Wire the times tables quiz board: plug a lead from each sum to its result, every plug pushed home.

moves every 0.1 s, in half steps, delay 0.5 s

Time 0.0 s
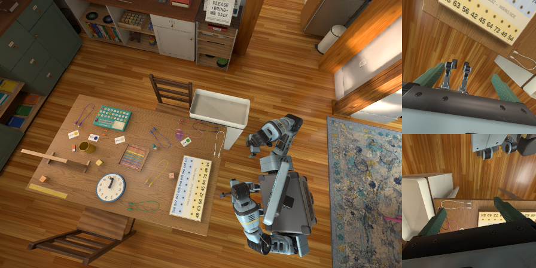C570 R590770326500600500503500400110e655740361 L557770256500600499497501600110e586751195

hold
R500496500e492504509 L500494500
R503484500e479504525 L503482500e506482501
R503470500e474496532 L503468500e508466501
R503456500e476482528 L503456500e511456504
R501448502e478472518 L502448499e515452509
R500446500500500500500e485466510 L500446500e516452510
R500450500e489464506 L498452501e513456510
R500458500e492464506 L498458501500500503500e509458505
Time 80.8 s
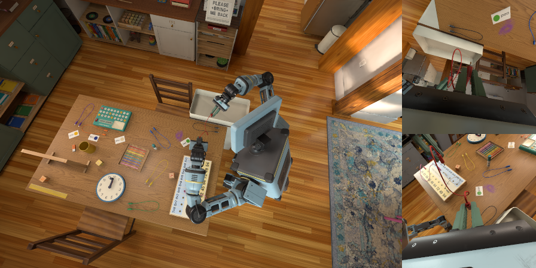C570 R529769385448570451431500573011e624747448 L508769342508571570401500512012e503752230

B500500518
B500500528
B500500537
B501499546
B501499554
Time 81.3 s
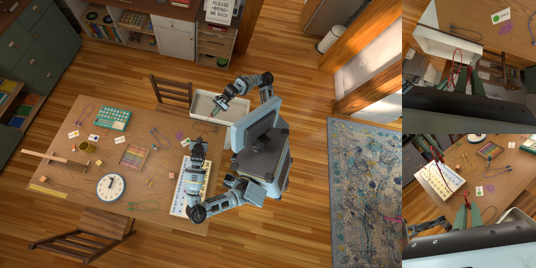C570 R529769384448570451431500572011e624747448 L508769342508571570401500511012e503752229

B500499561
B500500567
B501500573
B501500577
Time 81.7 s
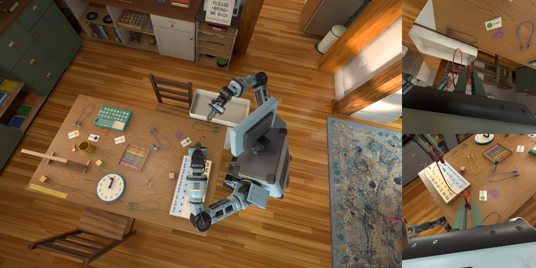C570 R522769375453570447425500566011e612747447 L505769331501571571400500502012e509752220

B500499579
B500499581
B501499582
B501499581
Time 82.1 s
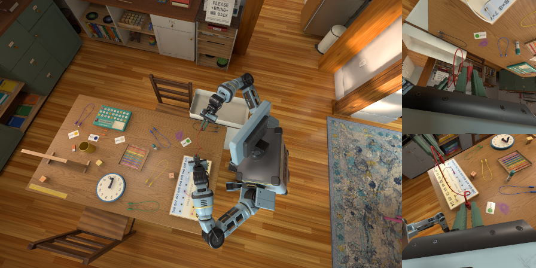C570 R510769355464570439414500550011e587747443 L502769308488571570401500483012e526752202

B501499579
B501500577
B500500573
B500500567
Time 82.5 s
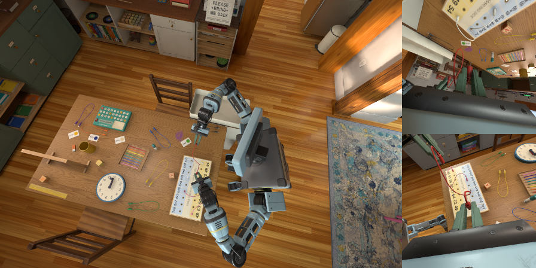C570 R501769327480570432404500528011e555747431 L505769279472571565408500460012e553752182

B500499561
B501499554
B501500546
B500500537
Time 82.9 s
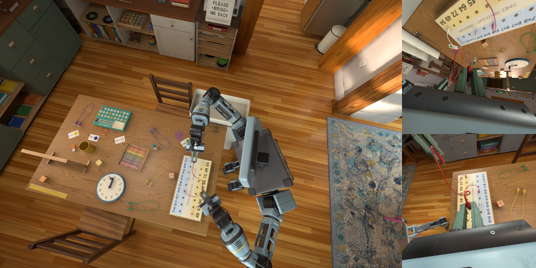C570 R499769301494570429400500508011e527747411 L512769255459571558418500442012e584752168

B500500528
B500500519
B500500509
hold
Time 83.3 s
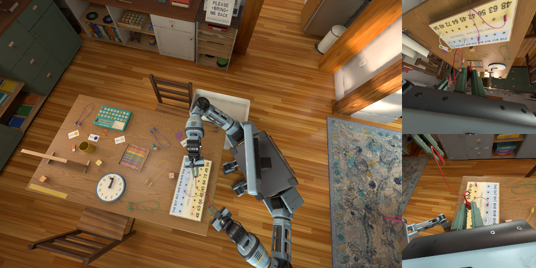C570 R502769276509570430401500487011e509747392 L524769234448571548432500427012e610752163

hold
hold
hold
R501506476 L473502499
